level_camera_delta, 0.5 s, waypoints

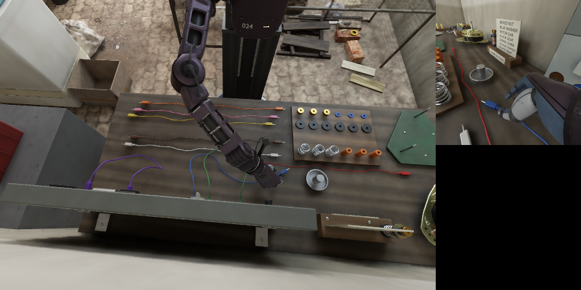R 188 699 160, 49 82 28, 49 1 -87, 11, tips 13 23 104, 13 56 105, 6 37 62, -8 34 55, -18 33 50. Base. Camera 739, -2 93 36, 100 3 0

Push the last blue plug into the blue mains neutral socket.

R519519511502501494499t500499500i499501500m500500499r500499499l500500500 B500500500
